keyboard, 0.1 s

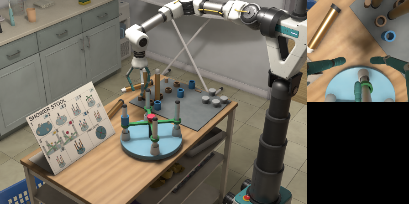R -68 1199 2000, 0 100 -1, 96 0 -29, 60, tips 0 -36 200, 31 18 200, -32 18 200. Base. Camera 1383, 0 54 84, 100 0 0

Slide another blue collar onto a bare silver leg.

> d13 f14 w12 q3
